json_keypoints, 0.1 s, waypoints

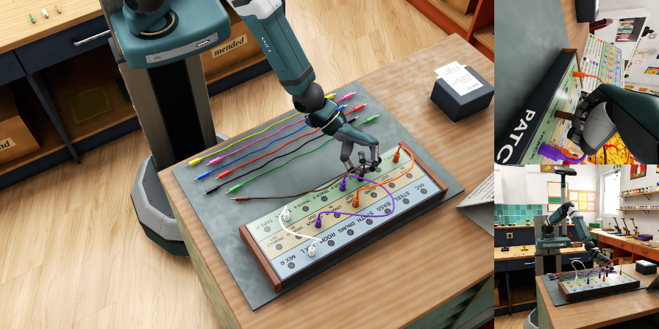R 674 324 93, 72 -20 -67, 28 96 1, 0, tips 17 39 105, 19 52 107, 7 44 64. Base. Camera 1245 -136 1147, -56 16 -81, 38 92 -7
{"arm": {"points": [587.9, 347.7, 173.1, 671.2, 314.3, 92.9, 676.7, 333.5, 93.1], "thumb": [17.1, 38.5, 104.6], "index": [19.2, 51.8, 106.9], "middle": [6.8, 44.5, 63.7]}, "base": [0.0, 0.0, 0.000]}

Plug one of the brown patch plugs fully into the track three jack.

{"arm": {"points": [587.0, 344.6, 163.3, 670.6, 311.8, 83.1, 675.9, 331.2, 83.2], "thumb": [20.7, 59.8, 90.4], "index": [24.1, 31.0, 90.6], "middle": [6.7, 44.5, 63.6]}, "base": [0.1, 0.0, 0.000]}
